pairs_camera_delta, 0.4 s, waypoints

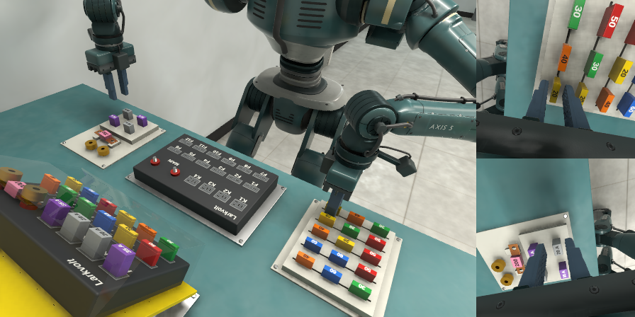R -323 -178 808, -7 78 62, 54 -49 68, 28. L 190 95 596, -7 79 62, -54 49 -69, 22. Base. Camera 1265, 7 -79 -61

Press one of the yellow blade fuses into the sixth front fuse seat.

L: position x=+0 y=+0 z=+0 grip=-22
